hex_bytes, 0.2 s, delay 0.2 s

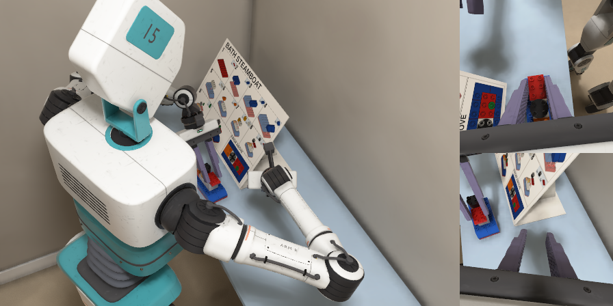R 136 1282 1060, -2 76 65, 100 0 3, 37. L -23 1352 1127, 32 80 -51, -85 0 -53, 31. Base. Camera 1433, 2 74 67, 100 -2 0

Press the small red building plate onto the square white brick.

800800800800800800B6B82F7E77CC81482280EAE5800800800
